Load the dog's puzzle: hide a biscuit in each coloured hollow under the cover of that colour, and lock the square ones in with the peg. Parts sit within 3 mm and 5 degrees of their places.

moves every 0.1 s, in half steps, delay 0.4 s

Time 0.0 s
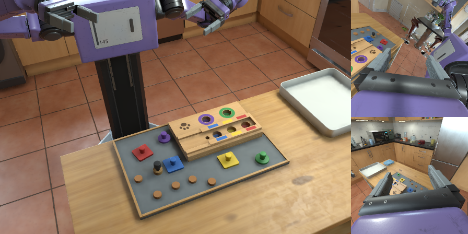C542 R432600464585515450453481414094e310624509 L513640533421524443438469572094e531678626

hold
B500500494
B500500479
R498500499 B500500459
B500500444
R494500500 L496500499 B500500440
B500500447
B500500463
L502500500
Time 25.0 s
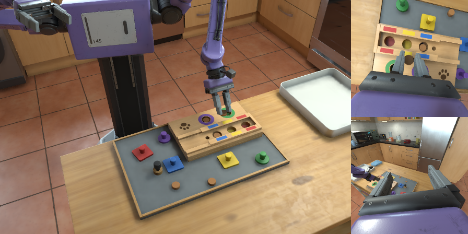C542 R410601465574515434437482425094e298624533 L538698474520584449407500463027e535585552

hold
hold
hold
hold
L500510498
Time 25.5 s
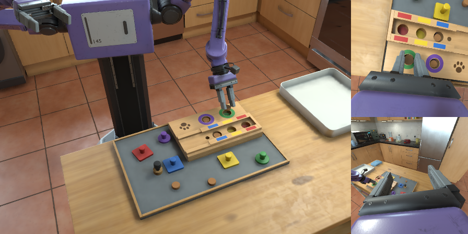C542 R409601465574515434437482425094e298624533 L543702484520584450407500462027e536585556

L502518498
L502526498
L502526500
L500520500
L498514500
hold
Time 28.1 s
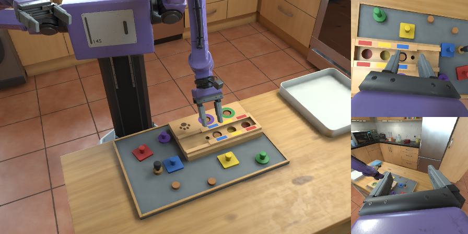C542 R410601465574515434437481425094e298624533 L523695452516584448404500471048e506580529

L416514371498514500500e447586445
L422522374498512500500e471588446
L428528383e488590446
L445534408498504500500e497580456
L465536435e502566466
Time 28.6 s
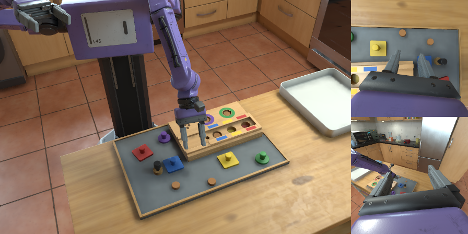C542 R409601465574515434437482425094e298624533 L506696426510584447402500480048e477593513

L486532464e505546477
L500524484
L504514493
hold
hold
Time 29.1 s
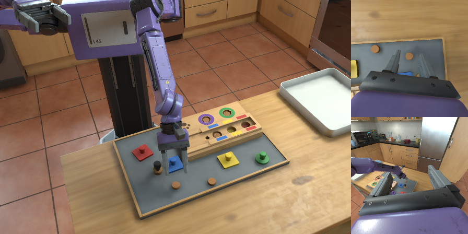C542 R409601465574515434437482425094e298624533 L492702405507584446401500486048e472610504

hold
hold
hold
hold
L502516500
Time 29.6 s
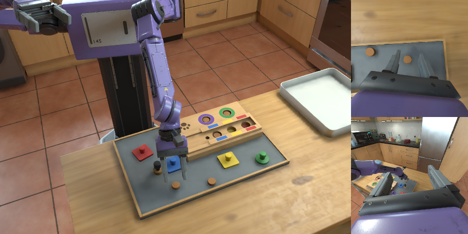C542 R409601465574515434437482425094e298624533 L492705403507584446401500486048e473613502

L502530500
L502544500
L500548500
L500540500
L500528500
L500514500
hold
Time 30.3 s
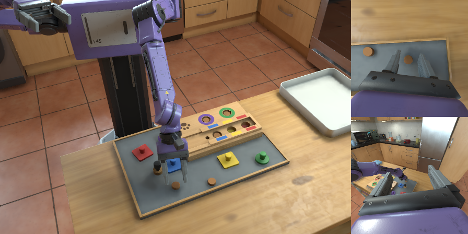C542 R409601465574515434437482425094e298624533 L492709403508584446401500486048e474615501

hold
L500500500500500500477
hold
hold
hold
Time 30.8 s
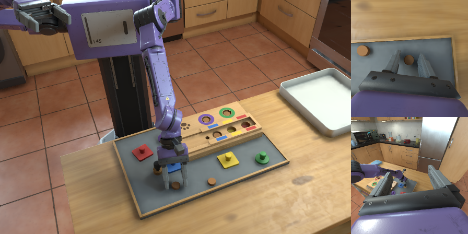C542 R409601465574515434437482425094e298624533 L492714403508584446401500486048e474619500

hold
L500500500500500500497
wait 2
L502486502
L505468505
L520444521500498500500
L538430541500496500500
L563428567500492500500
L581438588500488500500
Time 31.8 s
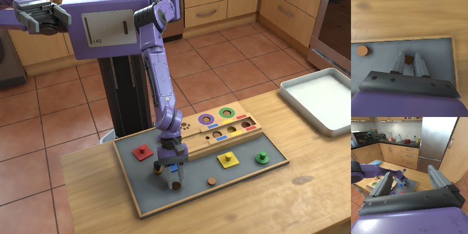C542 R409601465574515434437482425094e298624533 L492714403508584446401500486027e474619500

L592454601500486500500
L597468608502484500500
L600480611502484500500
L600488611502484500500
L602494611502484500500
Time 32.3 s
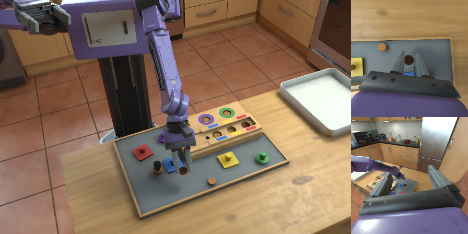C542 R409601465574515434437482425094e298624533 L500702411510583446402500483027e477605505

L602498613500484500500
L602504613500484500500
L600508613500484500500
L595512607502486500500
L588516600
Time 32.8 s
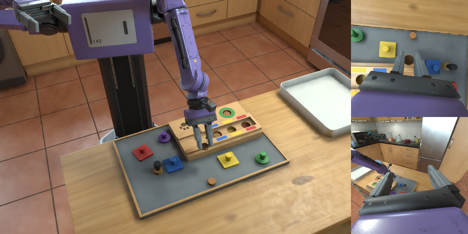C542 R409601465574515434437482425094e298624533 L519697432515583447404500472027e492590515

L568520579
L549524556
L528524531
L513522513500498498500
hold
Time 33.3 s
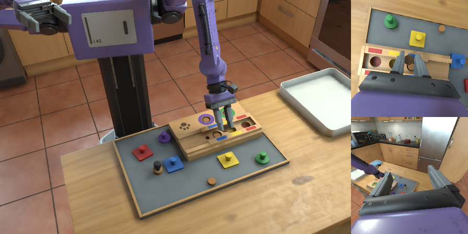C542 R410601465574515434437482425094e298624533 L538698453520583449407500463027e513584528

hold
L500502500
hold
hold
L500510500
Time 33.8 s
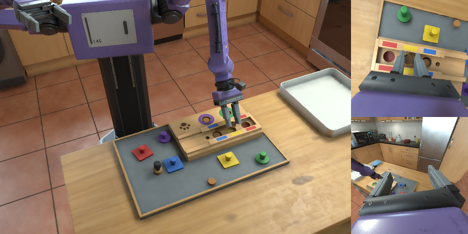C542 R410601465574515434437482425094e298624533 L545702460521584449407500462027e523586532

L498520498
L498526498e515518489
L500526498e513518489
L500520500e510514492
L498514502e509510496
Le507506497
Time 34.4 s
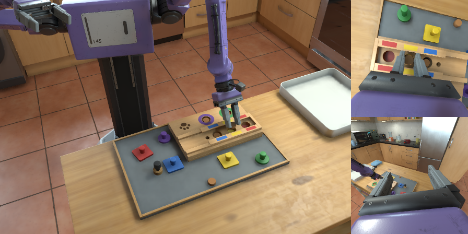C542 R409601465574515434437482425094e298624533 L545704460521584449408500462027e524587532

L500504500500500500506
L500502500
hold
hold
hold
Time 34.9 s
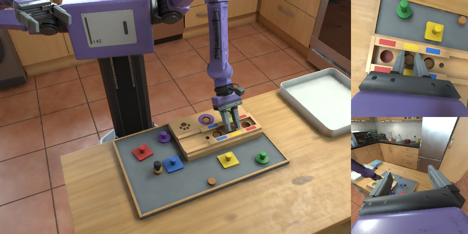C542 R409601465574515434437481425094e298624533 L544708460521584449408500462027e526589530

L500482500
L497466493
L486450464500502500500
L471444430500506500515
L456452396500510500500
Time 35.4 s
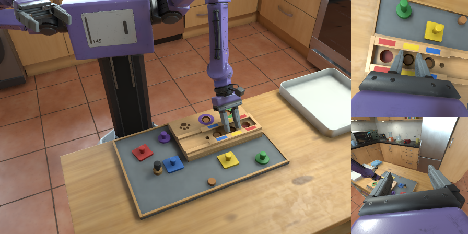C542 R409601465574515434437482425094e298624533 L544708460521584449408500462033e526590530

L446466375500512500500
L440480364500514500500
L439490361500514500500
L437498359500514500500e421564423
L437506361500514502500e434576428
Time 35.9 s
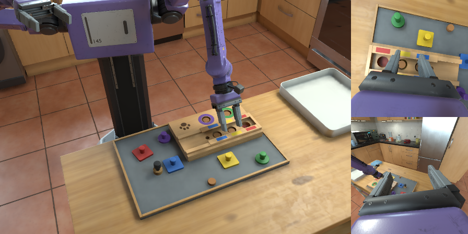C542 R410600465574515434437481425094e298624533 L541700452520584449407500464048e515586527

L440514366500514502500
L446522375
L456530402498508500500
L470534432
L484530462
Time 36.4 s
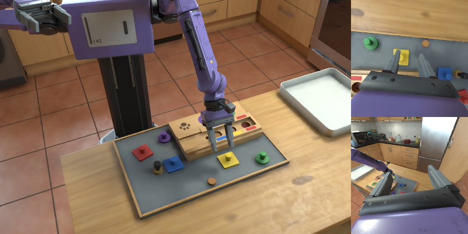C542 R409601465574515434437482425094e298624533 L530697425515584448404500472048e497595511

L496524483
L501514494
hold
hold
hold
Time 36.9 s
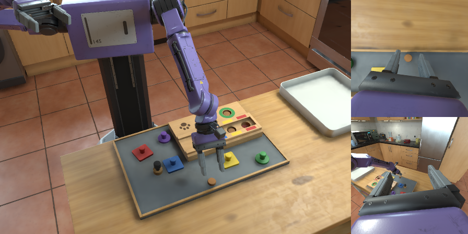C542 R409601465574515434437482425094e298624533 L521703407512584447402500478048e490610501

L502516500
L502530498
L502544498
L502546498
L502540500
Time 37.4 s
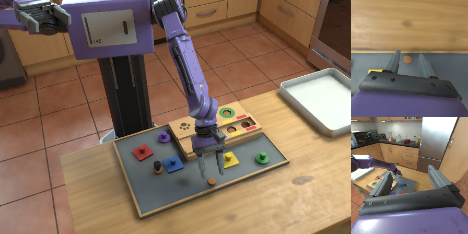C542 R409601465574515434437482425094e298624533 L521705406512584447403500478048e490612501

L500528500
hold
hold
L500502500
L500500500500500500477
